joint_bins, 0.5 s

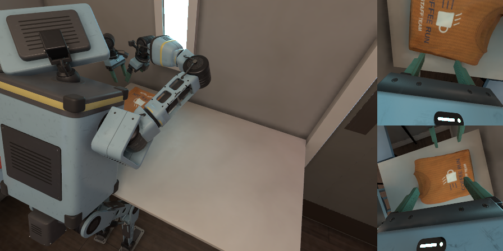R joints 139 27 -99 101 -62 61 -14, 478 6 317, 5 47 -88, 99 -10 0, 110. L joints 111 36 -76 90 94 -94 -42, 543 160 223, -2 -19 -98, -99 11 0, 72. Torso joints 423. Base. Camera -310 -577 887, 68 23 -70, 37 -93 5

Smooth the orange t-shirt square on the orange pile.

128 128 128 128 128 128 128 255 138 147 141 148 147 115 135 219 128 128 128 128
